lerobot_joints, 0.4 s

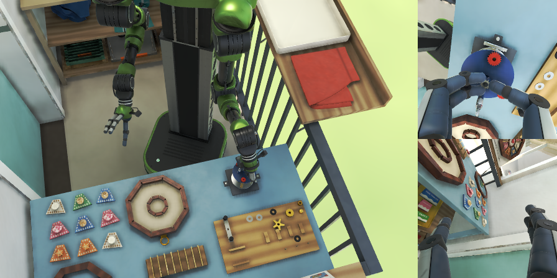R joints -10 -45 138 7 -49 12, 391 -169 153, 99 7 -15, 16 -26 95, 126, tips 0 -75 146, 12 74 147, -12 74 147. L joints 28 -9 131 -9 -88 -168, 372 393 114, -6 -5 -100, 74 67 -8, 4, tips 0 11 129, 12 -11 131, -12 -10 130. Torso joints 683. Base. Camera 1038 372 1674, -44 -10 -89, -27 96 3
{"right_j1.pos": -10.3, "right_j2.pos": -45.3, "right_j3.pos": 137.7, "right_j4.pos": 7.3, "right_j5.pos": -49.3, "right_j6.pos": 11.9, "right_grip.pos": 100, "right_thumb_x.pos": 0.0, "right_thumb_y.pos": -74.9, "right_thumb_z.pos": 145.6, "right_index_x.pos": 11.5, "right_index_y.pos": 73.7, "right_index_z.pos": 146.7, "right_middle_x.pos": -11.5, "right_middle_y.pos": 73.7, "right_middle_z.pos": 146.7, "left_j1.pos": 28.0, "left_j2.pos": -9.1, "left_j3.pos": 131.4, "left_j4.pos": -8.7, "left_j5.pos": -87.7, "left_j6.pos": -168.1, "left_grip.pos": 4, "left_thumb_x.pos": 0.0, "left_thumb_y.pos": 10.8, "left_thumb_z.pos": 129.3, "left_index_x.pos": 11.5, "left_index_y.pos": -11.4, "left_index_z.pos": 130.8, "left_middle_x.pos": -11.5, "left_middle_y.pos": -10.2, "left_middle_z.pos": 130.4, "t1.pos": 683.1, "forward.pos": 0.0, "left.pos": 0.0, "turn_left.pos": 0.0}

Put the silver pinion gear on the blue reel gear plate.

{"right_j1.pos": -10.3, "right_j2.pos": -45.3, "right_j3.pos": 137.7, "right_j4.pos": 7.3, "right_j5.pos": -49.3, "right_j6.pos": 11.9, "right_grip.pos": 100, "right_thumb_x.pos": 0.0, "right_thumb_y.pos": -74.8, "right_thumb_z.pos": 145.6, "right_index_x.pos": 11.5, "right_index_y.pos": 73.6, "right_index_z.pos": 146.8, "right_middle_x.pos": -11.5, "right_middle_y.pos": 73.6, "right_middle_z.pos": 146.8, "left_j1.pos": 27.8, "left_j2.pos": -9.2, "left_j3.pos": 130.1, "left_j4.pos": -9.0, "left_j5.pos": -87.1, "left_j6.pos": -168.0, "left_grip.pos": 0, "left_thumb_x.pos": 0.0, "left_thumb_y.pos": 7.4, "left_thumb_z.pos": 127.3, "left_index_x.pos": 11.5, "left_index_y.pos": -7.4, "left_index_z.pos": 128.2, "left_middle_x.pos": -11.5, "left_middle_y.pos": -7.4, "left_middle_z.pos": 129.3, "t1.pos": 683.1, "forward.pos": 0.1, "left.pos": -0.1, "turn_left.pos": 0.0}
